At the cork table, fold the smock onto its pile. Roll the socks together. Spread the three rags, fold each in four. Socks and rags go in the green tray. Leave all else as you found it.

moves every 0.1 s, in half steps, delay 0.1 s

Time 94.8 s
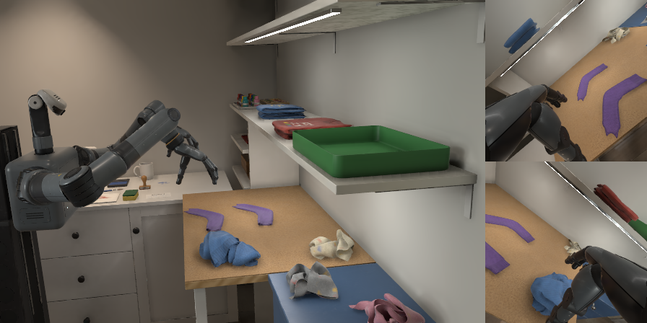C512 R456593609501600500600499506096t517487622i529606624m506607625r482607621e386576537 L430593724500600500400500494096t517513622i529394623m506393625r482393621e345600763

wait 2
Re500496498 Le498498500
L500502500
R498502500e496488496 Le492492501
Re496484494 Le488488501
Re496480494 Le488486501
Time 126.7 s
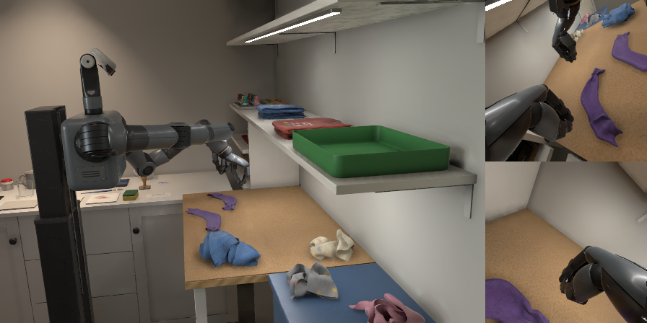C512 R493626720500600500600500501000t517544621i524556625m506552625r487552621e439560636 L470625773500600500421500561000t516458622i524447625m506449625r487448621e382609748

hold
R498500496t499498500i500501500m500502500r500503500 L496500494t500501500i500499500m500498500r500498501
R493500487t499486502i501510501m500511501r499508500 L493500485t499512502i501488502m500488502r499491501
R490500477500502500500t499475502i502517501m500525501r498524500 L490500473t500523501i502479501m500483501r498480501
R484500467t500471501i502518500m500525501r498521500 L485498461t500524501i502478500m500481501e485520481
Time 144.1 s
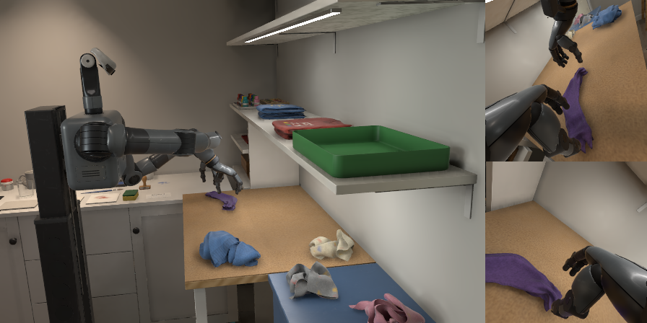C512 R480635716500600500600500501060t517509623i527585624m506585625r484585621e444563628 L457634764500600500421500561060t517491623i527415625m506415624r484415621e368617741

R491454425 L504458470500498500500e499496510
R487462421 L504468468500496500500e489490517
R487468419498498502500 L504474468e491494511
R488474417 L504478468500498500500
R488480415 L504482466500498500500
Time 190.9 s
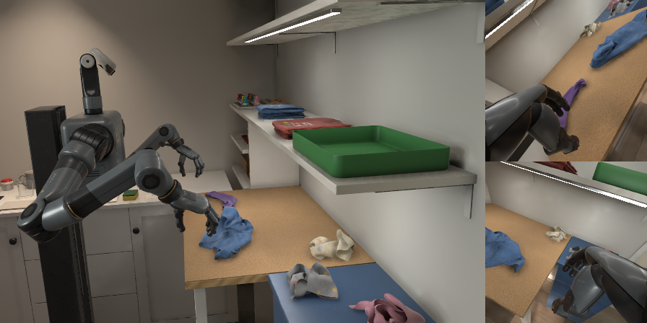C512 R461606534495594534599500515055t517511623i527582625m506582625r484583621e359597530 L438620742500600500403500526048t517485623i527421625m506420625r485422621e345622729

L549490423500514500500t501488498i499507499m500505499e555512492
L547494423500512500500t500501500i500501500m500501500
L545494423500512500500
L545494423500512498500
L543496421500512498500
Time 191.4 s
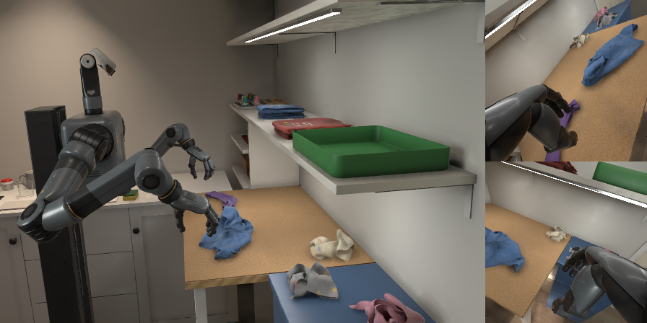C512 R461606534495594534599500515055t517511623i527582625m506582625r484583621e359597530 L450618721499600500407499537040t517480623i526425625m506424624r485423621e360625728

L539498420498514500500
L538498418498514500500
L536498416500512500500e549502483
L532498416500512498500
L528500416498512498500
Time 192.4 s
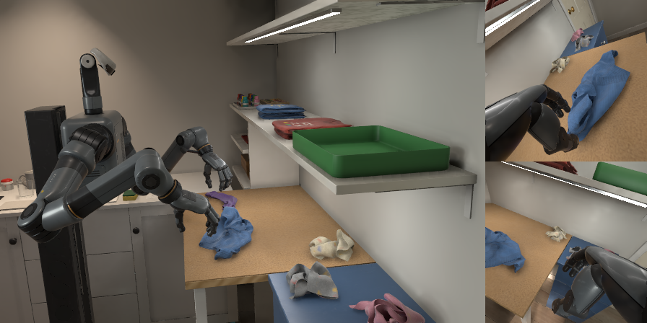C512 R461606534495594534599500515055t517511623i527582625m506582625r484583621e359597530 L469618676499600501418499558043t517483623i526424625m506423624r485423621e387624721

L522510413498512500500
L522510415500512498500e542488479
L522512415500510498500e545482489
L522514415498510500500e543482485
L520516415498510500500e545476489
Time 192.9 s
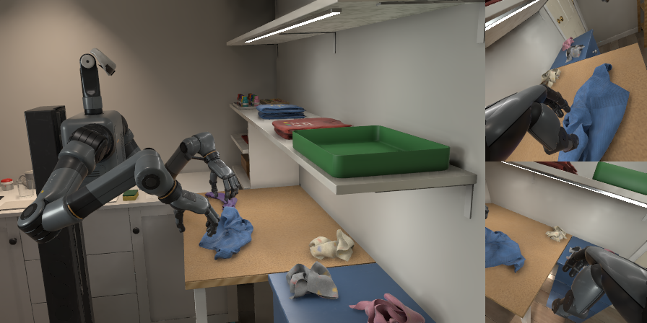C512 R461606534495594534599500515055t517511623i527582625m506582625r484583621e359597530 L474620654499600501424499565044t517483623i526423625m506423624r485423621e399620714

L518518415498510498500e550468497
L516518415498510498500e550466495
L514520415498510500500e551462487
L514520415498510500500e551460483
L512520417498510498500e553454484
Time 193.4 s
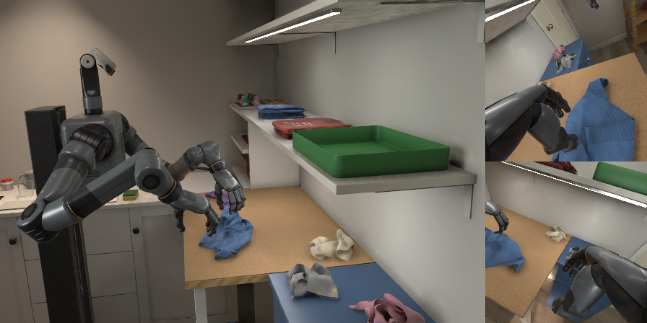C512 R461606534495594534599500515055t517511623i527582625m506582625r484583621e359597530 L480626628499600501432499573044t517483623i526423625m506423624r485423621e413612711

L509518426498508498500e549450487
L508514440498506500500e541452489
L505512456496504500500e533462492
L502508470496504500500e522472496
L501502486498502500500e512484499
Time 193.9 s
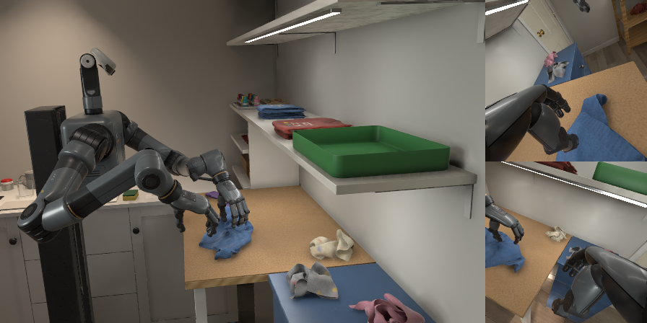C512 R461606534495594534599500515055t517511623i527582625m506582625r484583621e359597530 L482631609500600501437499578044t517483623i526423625m506423624r485423621e426599706

hold
hold
L500500502
hold
hold
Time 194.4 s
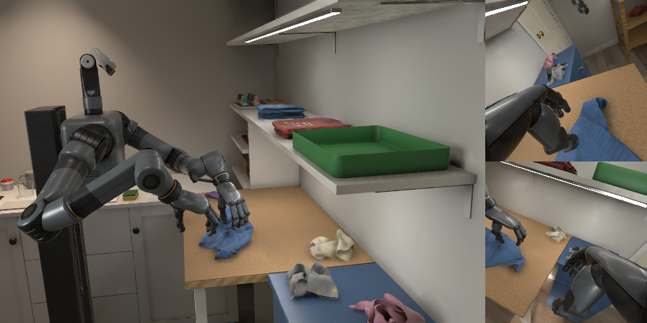C512 R461606534495594534599500515055t517511623i527582625m506582625r484583621e359597530 L482631607500600500438500578044t517483623i526423625m506423624r485423621e427597706

L500504498500494500500t500502500i500498500m500498500r500498500
L500508496500490500500
L498514496500484500500i500498500
L498520494500478500500
L499524492500474500500
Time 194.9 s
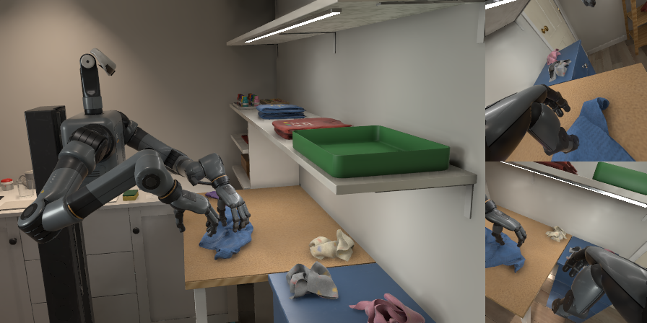C512 R461606534495594534599500515055t517511623i527582625m506582625r484583621e359597530 L482634607499600500430499571047t517485623i526422625m506421625r485421621e426598705

L499526492500470498500
L499528490500466498500
L499530490500466500500
L499526492500472500500
L500520494500478498500
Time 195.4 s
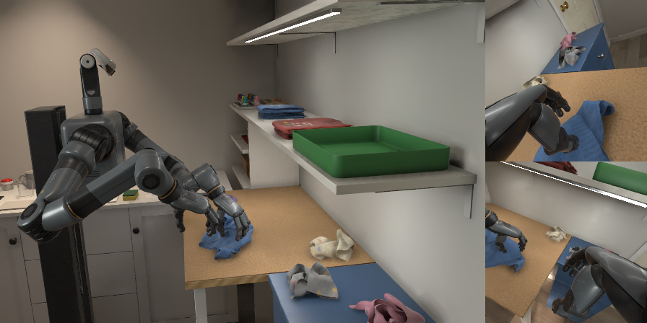C512 R461606534495594534599500515055t517511623i527582625m506582625r484583621e359597530 L482641604499600500412499548047t517485623i526421625m506421625r485421621e422604698

L500516496502482498500
L498512496502488500500
L498504498500494500500
hold
hold
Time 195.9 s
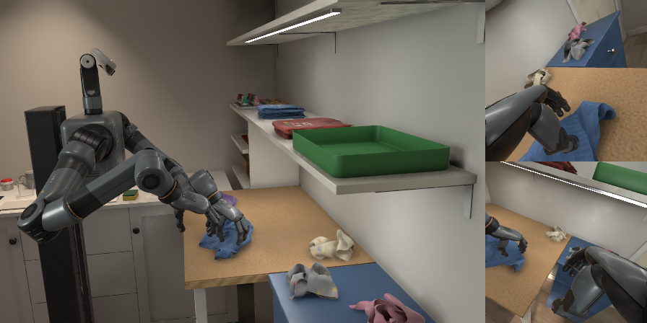C512 R461606534495594534599500515055t517511623i527582625m506582625r484583621e359597530 L482644603500600500407500537047t517485623i526421625m506421625r485421621e420605694

hold
L502502500
L502506500
L500508500
L498508500
L500508500
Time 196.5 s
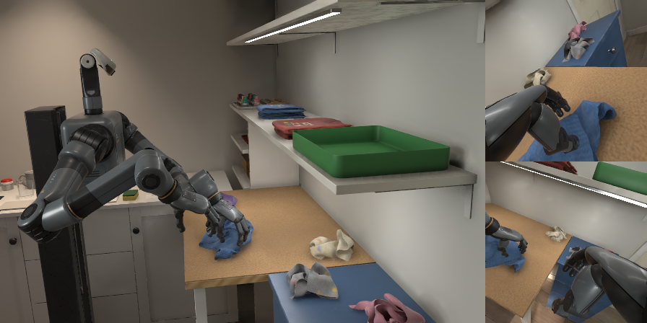C512 R461606534495594534599500515055t517511623i527582625m506582625r484583621e359597530 L482646603500600500407500537047t517485623i526421625m506421625r485421621e420606694

L500508500
L500508500
L500510502
L500510502
L500508502
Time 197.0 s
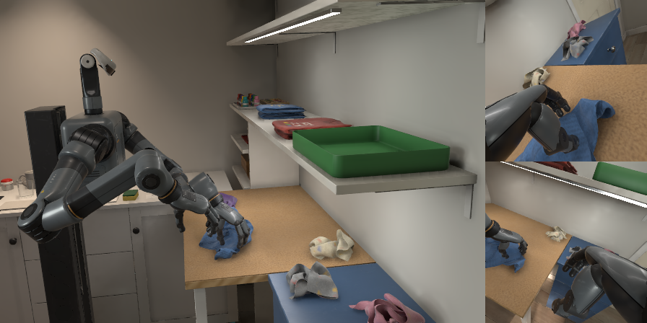C512 R461606534495594534599500515055t517511623i527582625m506582625r484583621e359597530 L482648603500600500407500537047t517485623i526421625m506421625r485421621e420606694

L500508500
L500508500
L500508500
L500508500
L500506500
